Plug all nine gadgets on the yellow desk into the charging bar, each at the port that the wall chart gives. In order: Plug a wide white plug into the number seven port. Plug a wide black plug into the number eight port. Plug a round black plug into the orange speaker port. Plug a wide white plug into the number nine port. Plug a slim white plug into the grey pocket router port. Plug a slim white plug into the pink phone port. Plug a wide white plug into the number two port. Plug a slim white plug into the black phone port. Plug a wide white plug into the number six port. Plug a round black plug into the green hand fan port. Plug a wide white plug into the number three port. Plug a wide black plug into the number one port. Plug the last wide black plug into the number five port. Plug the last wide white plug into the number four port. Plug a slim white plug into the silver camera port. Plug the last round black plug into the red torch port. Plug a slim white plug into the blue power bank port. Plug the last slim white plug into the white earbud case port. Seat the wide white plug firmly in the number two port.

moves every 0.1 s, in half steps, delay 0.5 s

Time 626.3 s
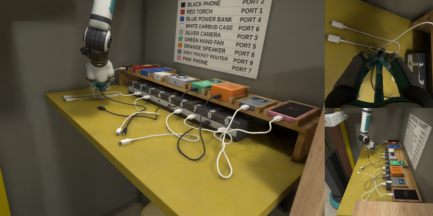C520 R441560473489577563598521492008t500487647i509497645m507510646r495509646l490496646e460412445

R511500509500538498500i497501499m497496498
R511500509500536500500t500505497i496501498m496495497r503495497l504502497
R511500509500536500500t500506497i495502497m495494496r503494496l505503496
R515500512500536502500t500505497i497501498m496495497r503495497l505502497
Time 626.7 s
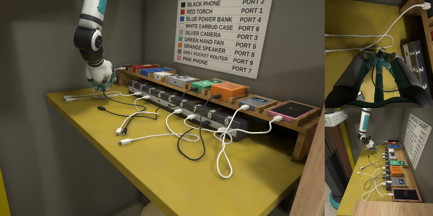C520 R444561476507577563591520465008t500487647i509497645m507510646r495509646l490496646e453413452

R517502512497532506500t500506497i496502497m496494496r503494496l505503497
R519506510495530509500i495502497m495494496r504493496l506503497
R523508511495530511500i496502498m496495496r503494497l505503497
R523506511494528513500t500505497i497501498
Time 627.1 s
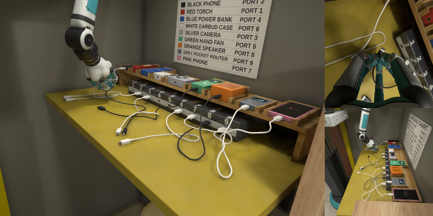C520 R448561478525577559578520441008t500488647i508497645m507510646r495509646l490496646e443413459

R523506511496528514500m496495497r502495497
R523508509498528514500
R523508511499526512500t500504498i498501499m497496498r501496498l503502498
R524506515499520510500i499501499m497497498
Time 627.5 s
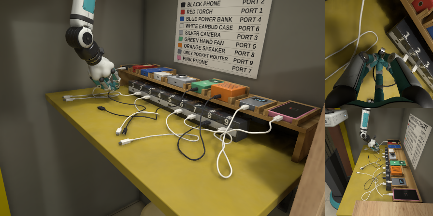C520 R452563481533581549560523423007t500488647i508497645m507509646r495509646l490496646e438411461

R526504517499514506500
R522502515500508504500
R515500510t500504498
R508498503
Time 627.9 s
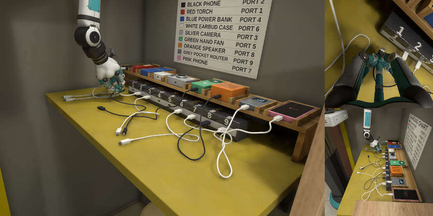C520 R457565484533585541540526412008t500488646i508497645m507510646r495509646l490496646e438410461

hold
hold
R500496500500500498500
R500494500
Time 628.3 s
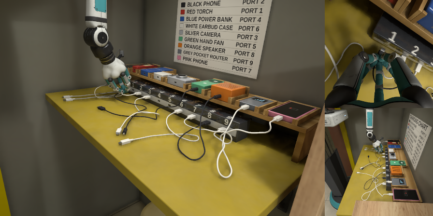C520 R462566487533586538533527410008t500488647i509497645m507510646r495509646l489495646e440410460

R502494500498500498500
R502494500
hold
hold
hold
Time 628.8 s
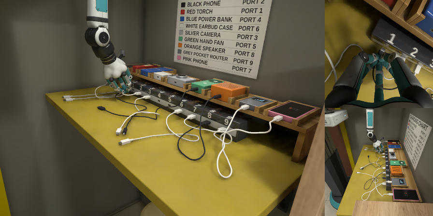C520 R462566488534586538533527410008t500488647i509497645m507510646r495509646l489495646e439410460

R502498500
hold
R504498500
R506498501
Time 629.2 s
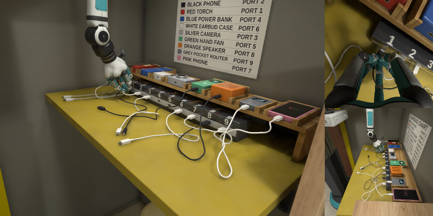C520 R463565488534586537534526409008t500488647i509497645m507510646r495509646l489495646e439409460

R504498500
R504498500l503502498
Ri498501499l504502498
Rt500505498i497501499m497495497r503495497l505502498
Rt500505497i496501498m496494496r504494496l506503497
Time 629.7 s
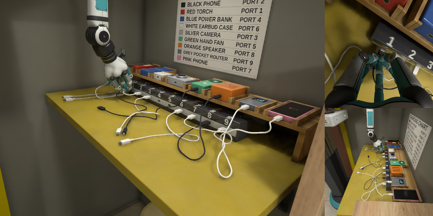C520 R463565489534586537534526409008t500488647i509497645m507510646r494509646l489496646e439410460

Rt500506497i495502498r504493496l507503496
Rt500506496i494502496m495493495r505492495l508503495
Rt500507497
R502496502505500494500
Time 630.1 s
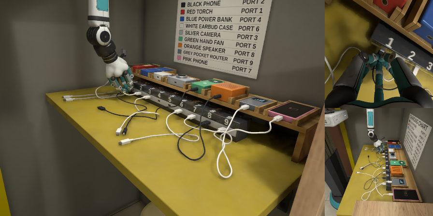C520 R464565489534586537534526409008t500488647i509497645m507510646r494509646l488496646e439410460

R504494502507502489500t500506497
R506494505510502487500
R507494507510502487500m495493495l509503495
R511496509510502487500
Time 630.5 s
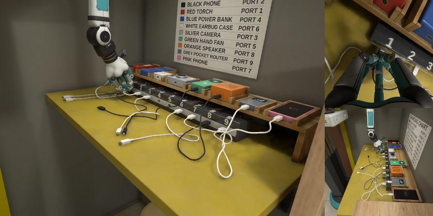C520 R464565489534586537534526409007t500488646i507498644m507510646r494509646l489496646e439410460

R513496510509502489500t500506497
R515494512509500491500
R513496510507500491500
hold
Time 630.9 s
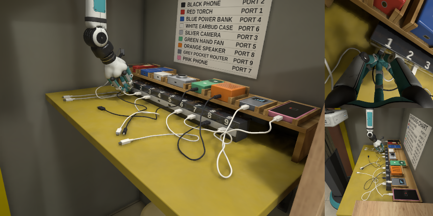C520 R464565489540582540534527410007t500489646i507498644m506510646r494509646l488496646e437412461

hold
Rr506491494
Rt500507496i493502496m495491494r507489493l512504493
R506498505t500511493i487504492m491486490r511485488l518505489
